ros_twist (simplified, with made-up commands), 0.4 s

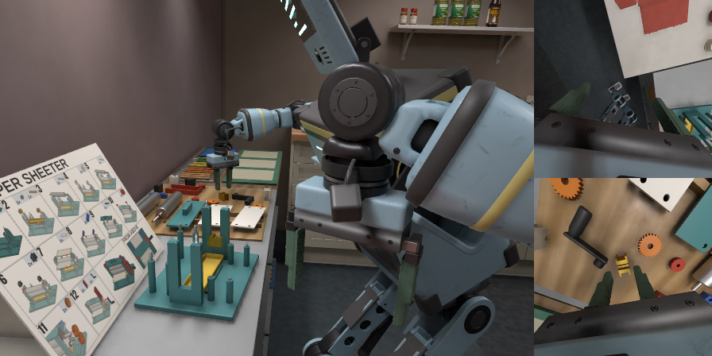R 333 -569 60, -1 0 -100, 92 40 0, 37. L 329 418 240, 0 0 -100, 70 -71 -1, 110. Base. Camera 506 747 471, -24 -93 -27, -97 24 3

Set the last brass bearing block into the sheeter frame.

right_twist: {linear: {x: 0.002, y: -0.003, z: -0.010}, angular: {x: 0.00, y: 0.00, z: 0.02}}
right_gripper: {position: 0.037}
left_twist: {linear: {x: 0.000, y: 0.000, z: 0.000}, angular: {x: 0.00, y: 0.00, z: 0.00}}
left_gripper: {position: 0.110}
cmd_vel: {linear: {x: 0.000, y: 0.000}, angular: {z: 0.000}}
